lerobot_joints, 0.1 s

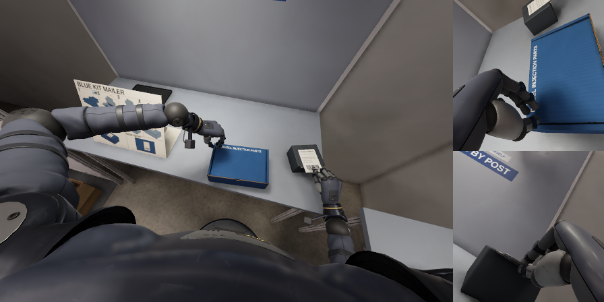R joints -27 13 14 95 -21 40 38, 432 -314 80, 90 19 -40, 39 8 92, 0, tips 15 40 125, 16 52 126, 6 44 67, -10 40 61, -21 40 55. L joints 69 53 -90 115 71 -42 -1, 454 114 138, 1 0 -100, -44 90 -1, 6, tips 15 -37 124, 23 -57 125, 6 -58 125, -10 -40 66, -22 -39 59. Torso joints 753. Base. Camera 117 11 668, 51 8 -86, 16 -99 0
{"right_j1.pos": -27.3, "right_j2.pos": 12.8, "right_j3.pos": 13.9, "right_j4.pos": 95.4, "right_j5.pos": -21.0, "right_j6.pos": 40.0, "right_j7.pos": 38.3, "right_grip.pos": 0, "right_thumb_x.pos": 15.0, "right_thumb_y.pos": 40.0, "right_thumb_z.pos": 124.8, "right_index_x.pos": 16.4, "right_index_y.pos": 52.4, "right_index_z.pos": 125.7, "right_middle_x.pos": 6.4, "right_middle_y.pos": 43.6, "right_middle_z.pos": 67.5, "right_ring_x.pos": -9.8, "right_ring_y.pos": 40.0, "right_ring_z.pos": 60.5, "right_little_x.pos": -21.3, "right_little_y.pos": 39.7, "right_little_z.pos": 54.8, "left_j1.pos": 68.6, "left_j2.pos": 53.4, "left_j3.pos": -90.5, "left_j4.pos": 115.2, "left_j5.pos": 71.0, "left_j6.pos": -42.3, "left_j7.pos": -0.8, "left_grip.pos": 6, "left_thumb_x.pos": 15.2, "left_thumb_y.pos": -36.5, "left_thumb_z.pos": 124.2, "left_index_x.pos": 23.5, "left_index_y.pos": -57.3, "left_index_z.pos": 125.1, "left_middle_x.pos": 5.9, "left_middle_y.pos": -57.5, "left_middle_z.pos": 125.3, "left_ring_x.pos": -10.0, "left_ring_y.pos": -40.0, "left_ring_z.pos": 66.1, "left_little_x.pos": -21.6, "left_little_y.pos": -38.8, "left_little_z.pos": 59.2, "t1.pos": 752.6, "forward.pos": 0.0, "left.pos": 0.0, "turn_left.pos": 0.0}

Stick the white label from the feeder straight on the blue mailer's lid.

{"right_j1.pos": -28.8, "right_j2.pos": 13.2, "right_j3.pos": 14.4, "right_j4.pos": 97.4, "right_j5.pos": -20.8, "right_j6.pos": 39.3, "right_j7.pos": 38.9, "right_grip.pos": 0, "right_thumb_x.pos": 15.3, "right_thumb_y.pos": 48.1, "right_thumb_z.pos": 122.8, "right_index_x.pos": 17.1, "right_index_y.pos": 48.6, "right_index_z.pos": 123.5, "right_middle_x.pos": 6.3, "right_middle_y.pos": 43.6, "right_middle_z.pos": 67.3, "right_ring_x.pos": -9.9, "right_ring_y.pos": 40.1, "right_ring_z.pos": 60.2, "right_little_x.pos": -21.3, "right_little_y.pos": 40.7, "right_little_z.pos": 53.1, "left_j1.pos": 68.6, "left_j2.pos": 53.5, "left_j3.pos": -90.5, "left_j4.pos": 115.4, "left_j5.pos": 70.7, "left_j6.pos": -42.4, "left_j7.pos": -0.5, "left_grip.pos": 6, "left_thumb_x.pos": 15.1, "left_thumb_y.pos": -36.2, "left_thumb_z.pos": 123.9, "left_index_x.pos": 24.0, "left_index_y.pos": -57.5, "left_index_z.pos": 124.9, "left_middle_x.pos": 6.0, "left_middle_y.pos": -58.0, "left_middle_z.pos": 125.3, "left_ring_x.pos": -10.0, "left_ring_y.pos": -40.1, "left_ring_z.pos": 65.7, "left_little_x.pos": -20.6, "left_little_y.pos": -38.4, "left_little_z.pos": 59.3, "t1.pos": 752.6, "forward.pos": 0.0, "left.pos": 0.0, "turn_left.pos": 0.0}
